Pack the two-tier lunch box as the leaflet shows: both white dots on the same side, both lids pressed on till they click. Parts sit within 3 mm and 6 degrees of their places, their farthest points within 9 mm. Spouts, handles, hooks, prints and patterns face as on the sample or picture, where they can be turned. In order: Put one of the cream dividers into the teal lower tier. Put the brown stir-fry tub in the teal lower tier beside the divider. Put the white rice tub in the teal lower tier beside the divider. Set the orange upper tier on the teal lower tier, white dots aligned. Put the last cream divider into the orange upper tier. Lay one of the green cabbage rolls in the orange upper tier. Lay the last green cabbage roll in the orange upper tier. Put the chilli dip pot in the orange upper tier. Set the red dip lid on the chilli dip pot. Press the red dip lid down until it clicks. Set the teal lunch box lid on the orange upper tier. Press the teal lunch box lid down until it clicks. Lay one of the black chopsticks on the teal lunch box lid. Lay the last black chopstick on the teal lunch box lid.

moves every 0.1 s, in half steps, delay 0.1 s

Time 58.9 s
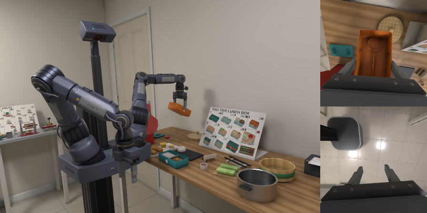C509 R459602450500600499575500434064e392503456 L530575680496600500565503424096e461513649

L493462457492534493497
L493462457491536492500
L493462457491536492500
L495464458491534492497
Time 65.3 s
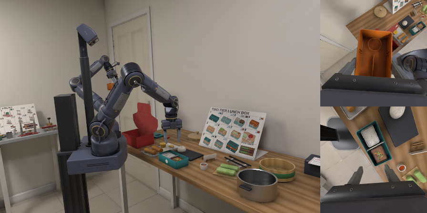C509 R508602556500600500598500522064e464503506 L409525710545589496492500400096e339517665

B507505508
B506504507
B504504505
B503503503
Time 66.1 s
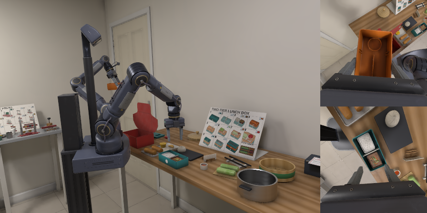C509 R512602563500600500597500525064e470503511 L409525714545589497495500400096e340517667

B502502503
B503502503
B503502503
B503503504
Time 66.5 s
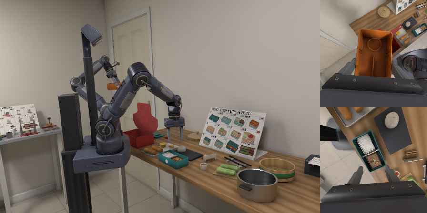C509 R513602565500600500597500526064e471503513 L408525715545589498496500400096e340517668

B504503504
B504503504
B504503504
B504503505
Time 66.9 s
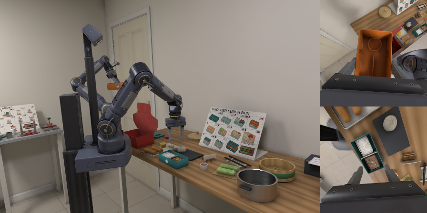C509 R515602568500600500596500527064e473503515 L408525717545589498497500400096e340517668

B504503505
B504503505
B503503504
B503503504
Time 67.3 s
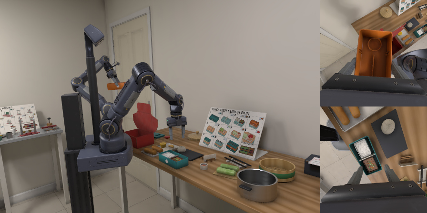C509 R516602571500600500596500528064e475503518 L407525718545589499498500400096e340517669

B503502503
B503502503
hold
B501501502
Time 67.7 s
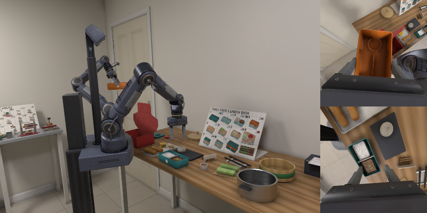C509 R518602574500600500596500529064e477503520 L407525720545589499499500400096e341517670

hold
hold
hold
R503502497500504500460 L509498485500502500500
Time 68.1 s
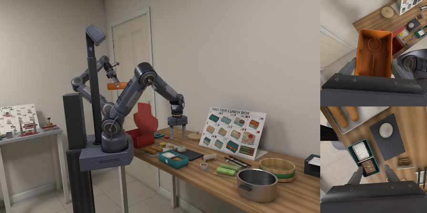C509 R518602575500600500596500530064e478503521 L407525720545589499500500400096e340517670

R510504497500510500460 L520498471500506500500
R520506497500518500460 L536498453501510502500
R526508497500524500500 L549498440501512502500
R532510495500530500462 L561498426500514503500
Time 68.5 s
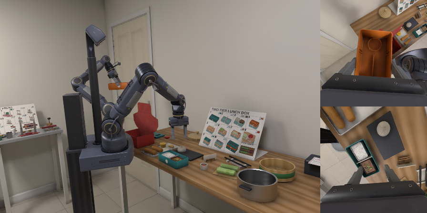C509 R520602574500600499598500522060e479504521 L411525714545589498495500400096e341517669

R535512495502534499500 L566498416500516503500
R536512494502536499500 L569498414501518502500
R536512494500534500500 L568498415501518502500e521484514
R536512494500534500500 L568498415500518503500
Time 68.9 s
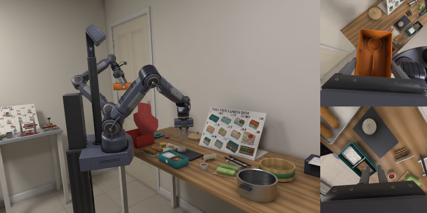C509 R528605573500600500600500497022e483506523 L426525697542590494484501401096e343513668

R535514495500534500500 L568498415498518501500
R536512494500536500500 L571498412500518500500
R535512495500534500500 L568498415500518500500
R535512495500534497500 L568500415500518500500
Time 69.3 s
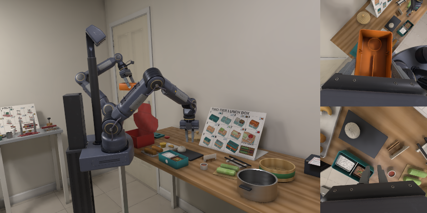C509 R536608572500600500596500471022e487510526 L442526679539591489471501404096e350508672

R537512496500536497500 L569504414499518498500
R536512497500534500500 L565512417497518500500
R535512495500534500500 L564522420498518501500
R535512495500534500500 L563536421500516500500
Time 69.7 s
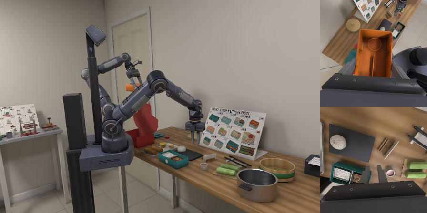C509 R545611572500600500585500447022e492514529 L457527660537591483458500409096e362500674

R535512495500534500500 L560546424499514498500
R535512495502536499500 L555556431499514498500
R535512495502536499500 L553566435499514498500
R535510495500534500500 L549570440500514497500
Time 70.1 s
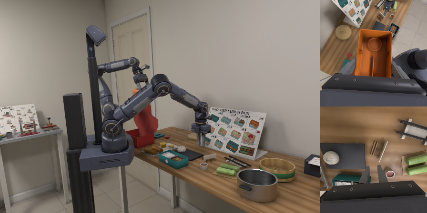C509 R553614571500600500567500426022e496518532 L471538644534592479448499415096e375493675

R536510497500534500500 L549574440500514497500
R533512497499532498500 L549574440499512498500
R527510496499526498500 L548572441499512498500
R517506496500520500500 L548572441497512497500
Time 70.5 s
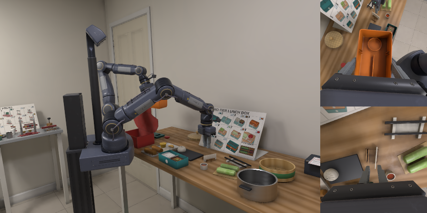C509 R561617570500600500546500411022e499523536 L482554630532591475440499420096e391488673

R512502498500514500500 L549574440497512497500
L549574440499512498500
L549572443500514497500
L549572443499514496500
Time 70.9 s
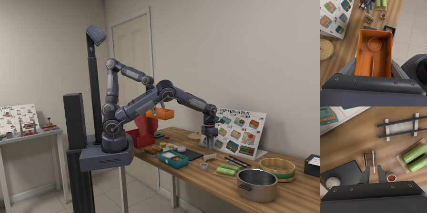C509 R564618569500600500536500407022e501525538 L493571617530591471433498426096e412486668

L550574441497512497500
L550576441499512498500
L550574441499512496500
L550572441499512496500
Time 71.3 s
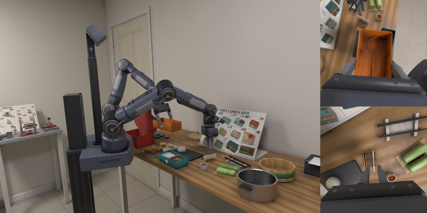C509 R564618569500600500536500407022e501525538 L503588604527590467426498433096e435489660

L550570444499512496500
L547566447499512496500
L541558455497510497500
L529544466499508498500
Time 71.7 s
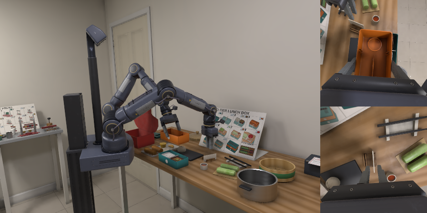C509 R564618569500600500536500407022e501525538 L514604591526590464420499440096e455499651

L519526479500504497500
L508510491500502497500
hold
hold
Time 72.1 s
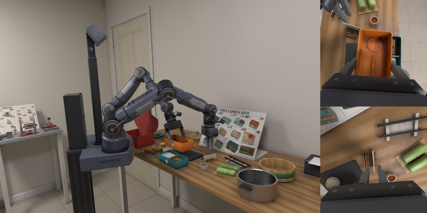C509 R564618569500600500536500407022e501525538 L519611586525589463418500443096e462505647

hold
hold
hold
R497498503 L498496504
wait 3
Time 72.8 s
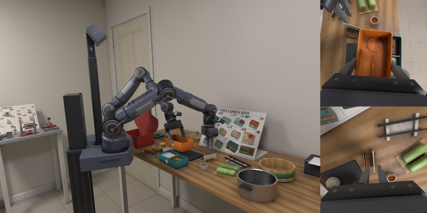C509 R564618570500600500536500407022e501525538 L519611586526589463418500443096e462505647

L491502492
L482504481
L473510463
L467514452
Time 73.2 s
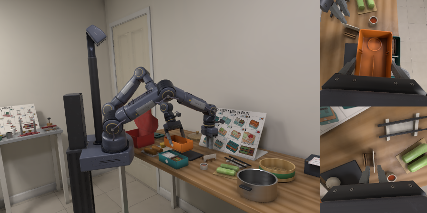C509 R564618570500600500536500407022e501525538 L518612584526589463418500443096e462505645

L463514448
L461514449501502502500
L470510463
L480508475
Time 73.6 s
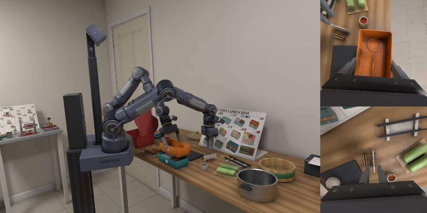C509 R564618569500600500536500407022e501525538 L510615573525590463417500444096e461504634

L490508488
L495512497
L497514503
L497514503
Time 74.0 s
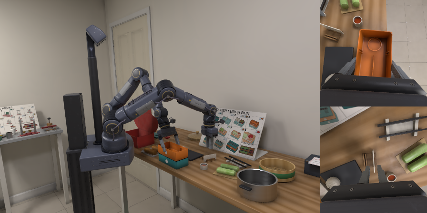C509 R564618569500600500536500407022e501525538 L508618569525590463417500444096e461505629

L496510501500500500506
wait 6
L497502500500500500514
hold
hold
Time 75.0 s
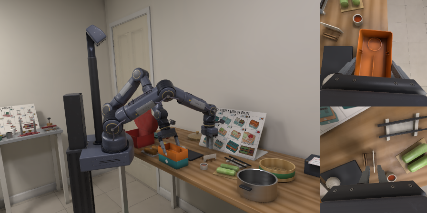C509 R564618570500600500536500407022e501525538 L508620569525589463418500443096e462506628

hold
hold
hold
R498504501 L497490503
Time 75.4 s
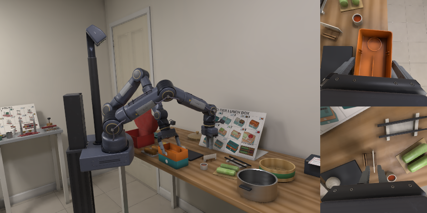C509 R564618569500600500536500407022e501525538 L508620569525590463418500443110e462506628

R498512501500502500500 L497476503
R497524500 L498456501
R498536501500502500500e512524496 L498440501
R498542501 L493428516501500502500
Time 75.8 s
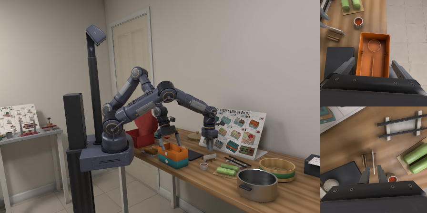C509 R564622569500600500535500407022e502527538 L508614569525590463418500443110e460504630

R499540498 L484426541505500503500
R498532501 L475430568508500504500e447460555
R497526503 L468436585509502505500e443462564
R497516503 L466446592509500508500e446470564
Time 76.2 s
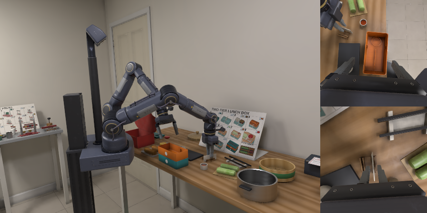C509 R564631569499600500535500406022e504532538 L504598580523592467417501443110e450495640

R497510500 L467448593509500508500
R497506500500502500478 L467446596511500507500
L466448594511500507500
L465446597512500508500
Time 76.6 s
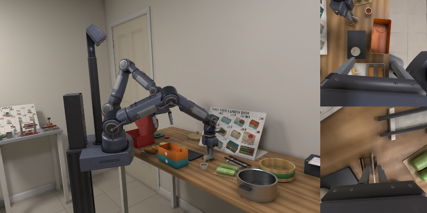C509 R564633569499600500534500406022e505534538 L497586600518595474417500444110e436489654

L466448594512500508500
L467446596511500507500
L467446596511500507500
L467446596512500508500
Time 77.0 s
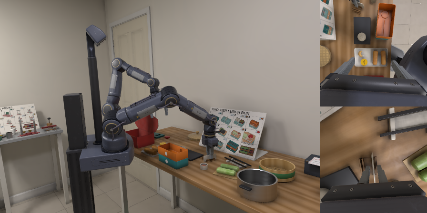C509 R564633569499600500534500406022e505534538 L490575621513597481418500443110e421486664

L467446596512500508500
L468446595511500507500
L468444598511500507500
L467444596512500508500
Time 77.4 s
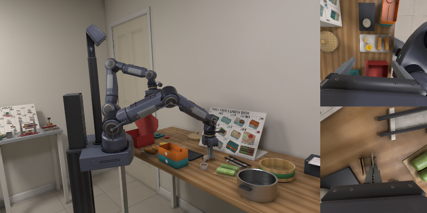C509 R564633569499600500534500406002e505534538 L483563642508599488418500443110e407486670

L468446595512500508500
L470448591511500507500
L471452582509502505500
L475462568509500505500
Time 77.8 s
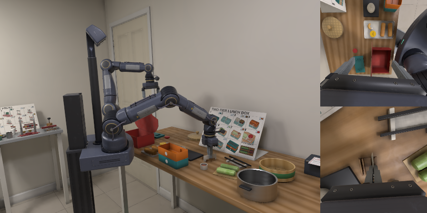C509 R564633569499600500534500406002e505534538 L477552662503600496417500444110e398487672

L482472551508500504500
L490484529
L494492512
hold
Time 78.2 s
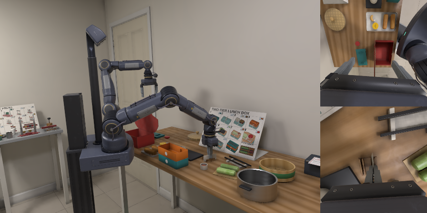C509 R564633570499600500534500406002e505534538 L473547671501600500417500444110e395487672

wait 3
L497500497
L499500496
hold
hold
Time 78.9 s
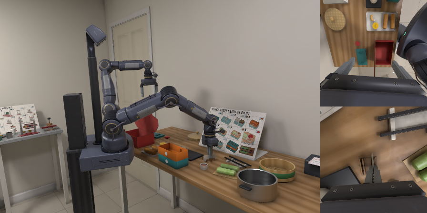C509 R564633570499600500534500406002e505534538 L473547671500600500417500444110e395487672

hold
R499484498
R499466498
R497446500
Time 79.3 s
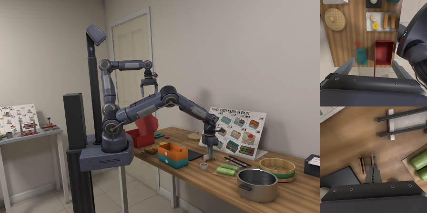C509 R564631569500600500534500406002e505533538 L474547671500600500417500444110e395487672

R493430501
R470422498
R447422494
R428426491500502500500
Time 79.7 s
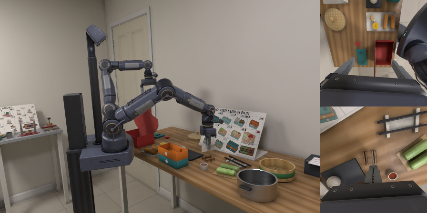C509 R560616569500600500534500406002e500524536 L474547671500600500417500444110e395487672

R414432489
R404446490500502500500
R396458489
R395482487501502502500
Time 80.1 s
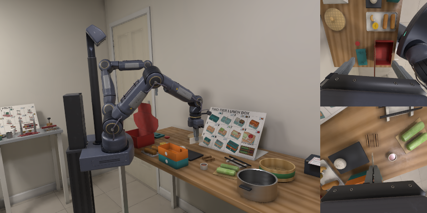C509 R541603567501600500533500406002e486507530 L474547671500600500417500444110e395487672

R395504487500504503500
R400520488
R413526490500502500500e466482484
R435522493
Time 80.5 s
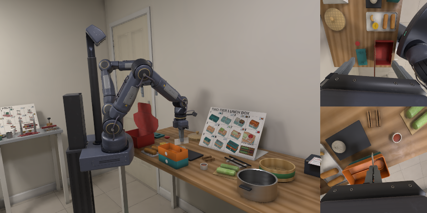C509 R519605564500600500531500405002e473497526 L474547671500600500417500444110e395487672

R459514494
R478506498
hold
hold
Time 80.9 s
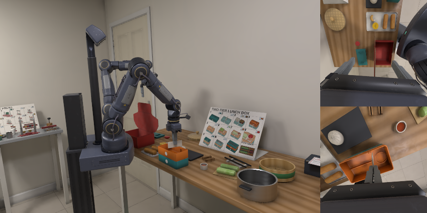C509 R512607564500600500531500405002e469496524 L474547671500600500417500444110e395487672

hold
hold
hold
R500500497
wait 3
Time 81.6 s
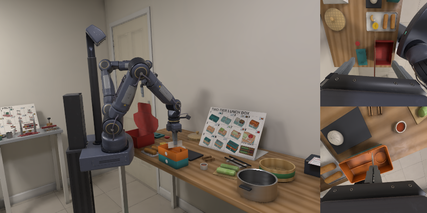C509 R512608563500600500531500405002e469496524 L474547671501600500417500444110e395487672

R497506500
R497514500
R497518500
R497518500
R499510498500496500500
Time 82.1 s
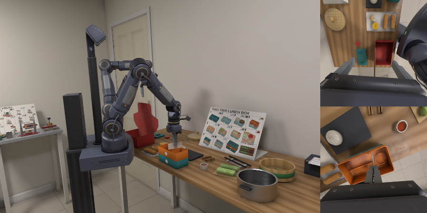C509 R512610563500600500531500405002e471497525 L474547671501600500417500444110e395487672

R499502498500490500500
R497500500500482500500
R497500500500476500500
R497500500500474500500
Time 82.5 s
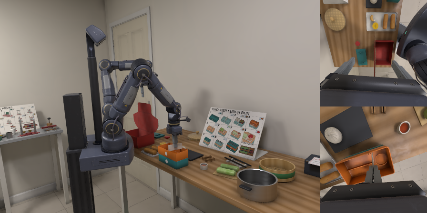C509 R512612563500600500538500407002e472498525 L474547671501600500417500444110e395487672

R499500498500474500500
R499500498500480500500
R498500501500486500500
R498506501500492500500
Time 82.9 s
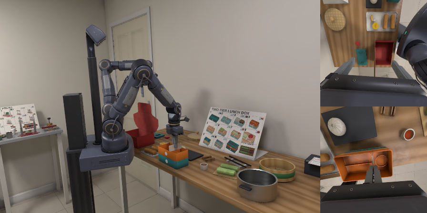C509 R512612563500600500554500416002e473498524 L474547671501600500417500444110e395487672

R497514500
R499522498
R499526498
R497524500
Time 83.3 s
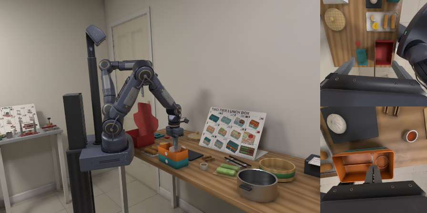C509 R512615563500600500557500418002e475500524 L474547671501600500417500444110e395487672

R497522500
R498518501
R500514500
R499508498
